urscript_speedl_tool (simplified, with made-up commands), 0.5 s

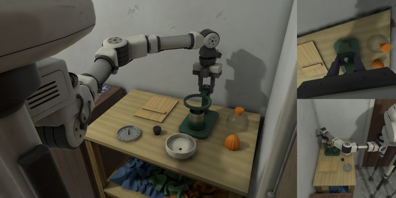R 224 453 842, 2 100 1, 86 -2 -51, 38. Base. Camera 593, -3 50 87, 100 7 0

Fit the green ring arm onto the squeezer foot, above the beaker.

speedl(in_tool([0.000, -0.002, 0.004, 0.00, 0.01, 0.00]), a=5)
rq_move(140)
set_base([0.000, 0.000, 0.000])
